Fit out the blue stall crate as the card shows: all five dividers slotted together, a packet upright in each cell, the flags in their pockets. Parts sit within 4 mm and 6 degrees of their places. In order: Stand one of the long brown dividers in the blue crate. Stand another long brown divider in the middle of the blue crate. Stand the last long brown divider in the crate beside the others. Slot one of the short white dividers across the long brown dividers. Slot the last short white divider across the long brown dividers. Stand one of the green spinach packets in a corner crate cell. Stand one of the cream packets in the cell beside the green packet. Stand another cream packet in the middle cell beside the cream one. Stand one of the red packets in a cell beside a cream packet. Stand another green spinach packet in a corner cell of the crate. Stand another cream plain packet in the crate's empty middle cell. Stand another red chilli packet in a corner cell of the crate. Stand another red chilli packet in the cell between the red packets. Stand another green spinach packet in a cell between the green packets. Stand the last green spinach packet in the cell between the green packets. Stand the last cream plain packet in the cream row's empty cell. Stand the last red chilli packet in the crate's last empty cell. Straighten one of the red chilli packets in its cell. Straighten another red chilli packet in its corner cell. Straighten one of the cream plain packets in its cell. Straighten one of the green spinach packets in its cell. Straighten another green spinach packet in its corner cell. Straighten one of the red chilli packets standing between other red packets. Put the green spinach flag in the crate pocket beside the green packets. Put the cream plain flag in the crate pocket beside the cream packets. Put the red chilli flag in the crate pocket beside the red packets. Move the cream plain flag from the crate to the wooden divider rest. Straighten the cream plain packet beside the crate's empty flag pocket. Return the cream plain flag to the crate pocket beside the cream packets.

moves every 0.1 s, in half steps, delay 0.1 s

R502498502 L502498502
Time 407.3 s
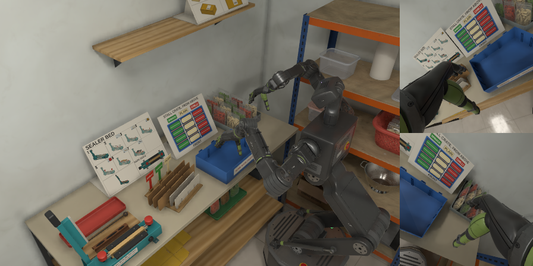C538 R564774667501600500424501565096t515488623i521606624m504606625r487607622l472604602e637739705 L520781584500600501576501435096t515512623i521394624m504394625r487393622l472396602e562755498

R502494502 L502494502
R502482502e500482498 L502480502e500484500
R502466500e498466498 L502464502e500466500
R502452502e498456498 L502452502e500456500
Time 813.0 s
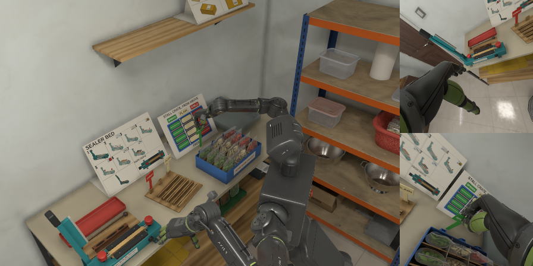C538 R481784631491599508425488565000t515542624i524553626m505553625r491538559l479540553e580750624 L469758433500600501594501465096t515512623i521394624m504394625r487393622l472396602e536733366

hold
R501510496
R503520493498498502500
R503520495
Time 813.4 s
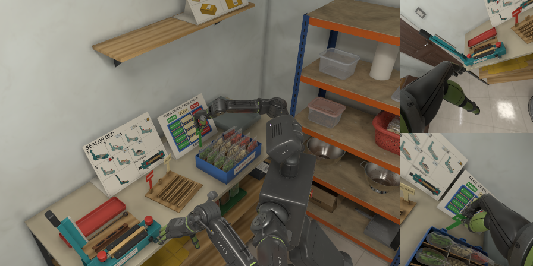C538 R481786630491599508425488565000t515542624i524553626m505553625r491538559l479540553e580750624 L469758433500600501594501465096t515512623i521394624m504394625r487393622l472396602e536733366

R502514498
R502508498
hold
hold
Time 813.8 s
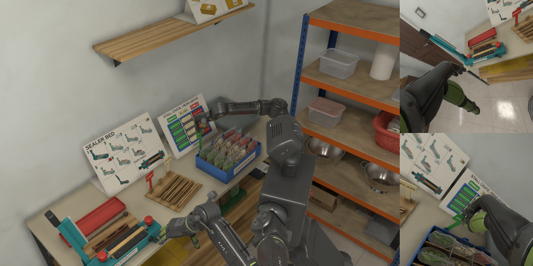C538 R482789629490599507425488565000t515542624i524553626m505553625r491538559l479540553e581752624 L469758433500600501594501465096t515512623i521394624m504394625r487393622l472396602e536733366

hold
hold
R500498500
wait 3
R502500502
R502506502
R502512502
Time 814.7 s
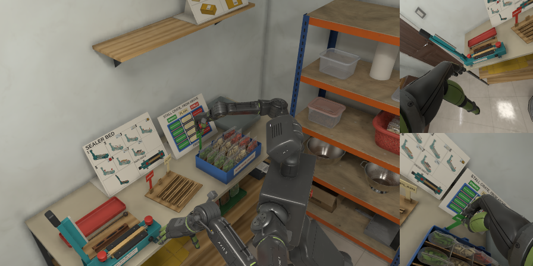C538 R482789630490599507425488565000t515542624i524553626m505553625r491538559l479540553e581752624 L469758433500600501594501465096t515512623i521394624m504394625r487393622l472396602e536733366

R502512500
R502506500
hold
hold
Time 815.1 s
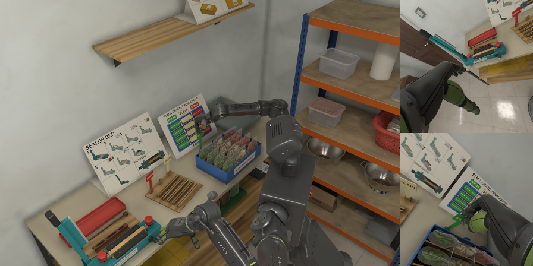C538 R482791630490599507425488565000t515542624i524553626m505553625r491538559l479540553e581752624 L469758433500600501594501465096t515512623i521394624m504394625r487393622l472396602e536733366

R500498500
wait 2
R502516500
R502532500500498500500
R502534500
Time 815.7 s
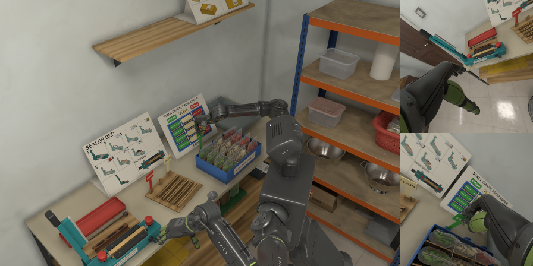C538 R482794630490599507424488564000t515542624i524553626m505553625r491538559l479540553e581753624 L469758433500600501594501465096t515512623i521394624m504394625r487393622l472396602e536733366

R502524500
R502512500
hold
hold
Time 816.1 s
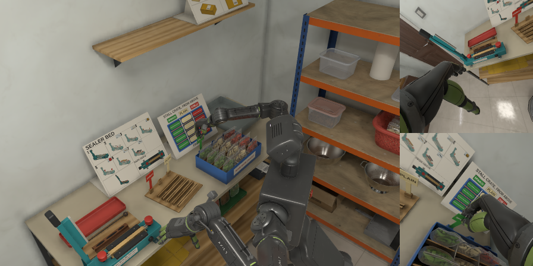C538 R482799630490599507424488564000t515542624i524553626m505553625r491538559l479540553e582754624 L469758433500600501594501465096t515512623i521394624m504394625r487393622l472396602e536733366

hold
Rt503520491i497489495m500490495
Rt500501500i500499500m500499500
Rt500498500i500502500m500502500
R500498500t500497500i500504500m500504500
